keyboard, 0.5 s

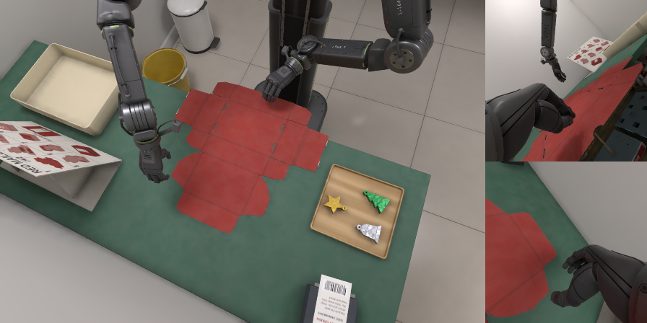R -293 747 274, 3 98 21, -15 21 -97, 44, tips 13 11 105, 18 68 106, 3 67 105, -10 68 102, -23 70 92. L 1 829 551, -46 79 -41, 60 61 52, 0, tips 11 -37 103, 19 -41 105, 3 -41 105, -10 -42 102, -24 -44 92. Base. Camera 869, -9 93 35, 100 9 0

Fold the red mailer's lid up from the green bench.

R> z8 thumb 6 -36 -8 index 0 -28 -6 middle 1 -27 -7 ring 1 -27 -7 little 2 -27 -4
